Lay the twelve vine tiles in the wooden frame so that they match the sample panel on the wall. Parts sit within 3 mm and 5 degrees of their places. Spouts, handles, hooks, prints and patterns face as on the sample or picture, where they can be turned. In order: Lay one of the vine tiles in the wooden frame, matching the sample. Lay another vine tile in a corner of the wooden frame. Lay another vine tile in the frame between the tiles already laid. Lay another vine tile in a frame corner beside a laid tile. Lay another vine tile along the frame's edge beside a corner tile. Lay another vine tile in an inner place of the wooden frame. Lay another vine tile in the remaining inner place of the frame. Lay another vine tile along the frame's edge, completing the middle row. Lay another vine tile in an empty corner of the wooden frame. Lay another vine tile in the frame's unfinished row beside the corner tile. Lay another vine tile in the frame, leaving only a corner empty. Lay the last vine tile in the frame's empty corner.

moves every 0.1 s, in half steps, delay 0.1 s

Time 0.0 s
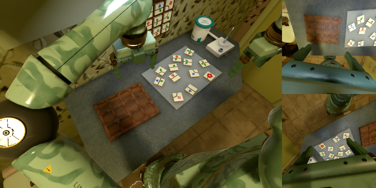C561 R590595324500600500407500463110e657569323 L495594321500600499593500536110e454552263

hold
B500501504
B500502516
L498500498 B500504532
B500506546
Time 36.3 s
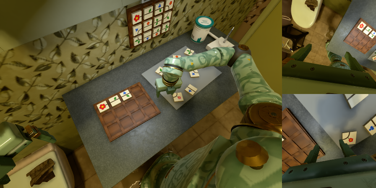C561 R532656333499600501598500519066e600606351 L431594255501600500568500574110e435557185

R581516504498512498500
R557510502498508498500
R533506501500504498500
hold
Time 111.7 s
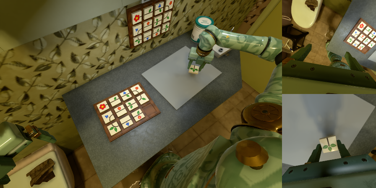C561 R571653371501600501597500477051e635592336 L431594255501600499568500574110e435557185

R423500433498418500500
R424498435498420500500e458528529
R424498435498420500500e448520532
R423500433498420500500e440526531
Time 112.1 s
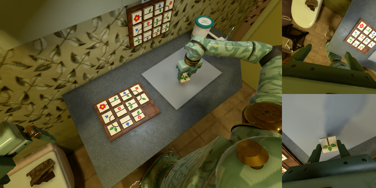C561 R554653357500600500592500539051e627598341 L431594255501600499568500574110e435557185

R423500433498418500500e434528530
R425500432498420500500
R425500432500420500500
R423500433500418500500
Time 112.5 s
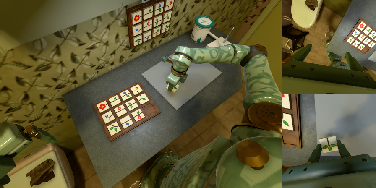C561 R538653342500600500552499585051e612604348 L431594255501600499568500574110e435557185

R426502434498420500500
R428506434498422500500
R432512439498428502500
R437516445498434502500
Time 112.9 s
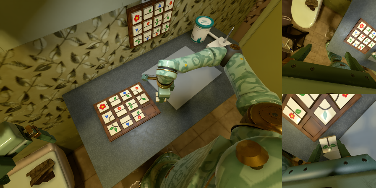C561 R521654327500600501493500600051e592607352 L431594255501600499568500574110e435557185

R447520453498442500500
R458518462500454500500
R472514472500468502500
R484508484500482502500
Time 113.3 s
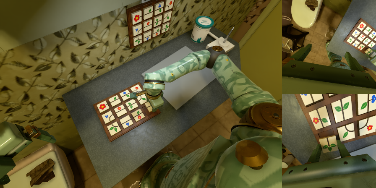C561 R510659318500600500454500589051e576608352 L430594255501600499568500574110e435557185

R493504493498492500500
hold
hold
hold
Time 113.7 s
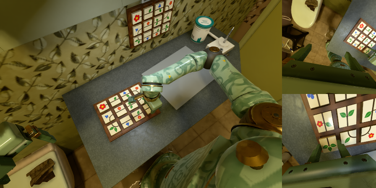C561 R509660316500600499449500586051e573609351 L431594255501600499568500574110e435557185

hold
hold
R502500500
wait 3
R502502500
R502508500
R500514500
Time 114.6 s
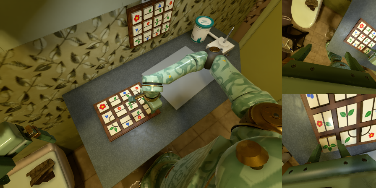C561 R509660316500600499449500586051e573609351 L431594255501600499568500574110e435557185

R500514500
R500514500
R502512500
R502508498
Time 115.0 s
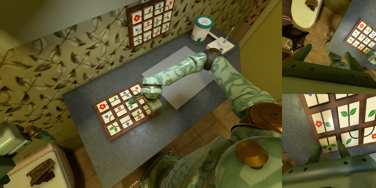C561 R509663316500600499450500586051e574610351 L431594255501600499568500574110e435557185

R502506500
R502506500500498500500
hold
hold
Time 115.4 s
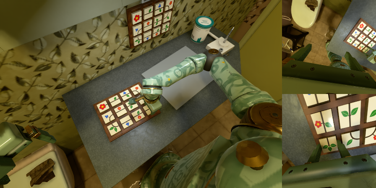C561 R509664316499600500449500586051e574611351 L431594255501600500568500574110e435557185

R500500500500500500500
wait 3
R502500500500500500503
hold
R502496500
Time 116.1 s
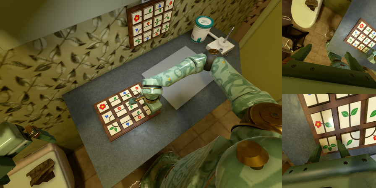C561 R509665317499600499449500586053e574611351 L431594255501600499568500574110e435557185

R500492498502500500500
R500484498
R497470496
R488456490500500500526
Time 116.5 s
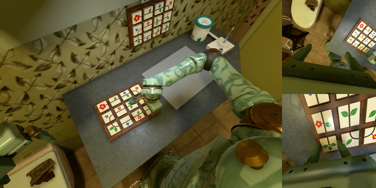C561 R509663316499600500449500586054e574610351 L431594255501600499568500574110e435557185

R470444474
R449436459
R429428444
R420426435
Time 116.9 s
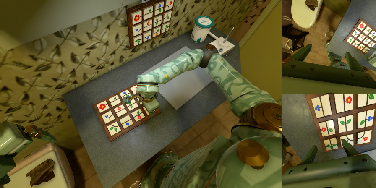C561 R502651311499600500449500586080e564604350 L431594255501600499568500574110e435557185

R420430435
R429440442
R447454455
R465470471e462486473
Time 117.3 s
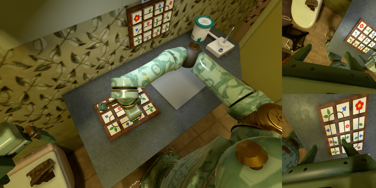C561 R485636297500600500449500586080e543594341 L430594255501600499568500574110e435557185

R486486488
R498498498
hold
R502500500
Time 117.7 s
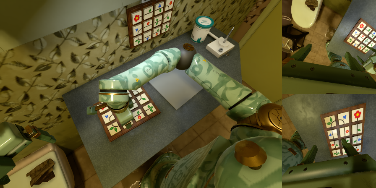C561 R481632293500600500449500586080e538592337 L430594255501600499568500574110e435557185

hold
hold
hold
hold
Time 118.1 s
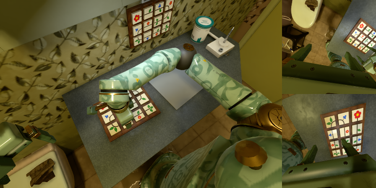C561 R481632293500600500449500586080e538592337 L430594255501600500568500574110e435557185

hold
hold
hold
hold
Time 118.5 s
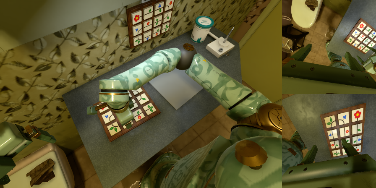C561 R481632293500600500449500586080e538592337 L431594255501600499568500574110e435557185

done
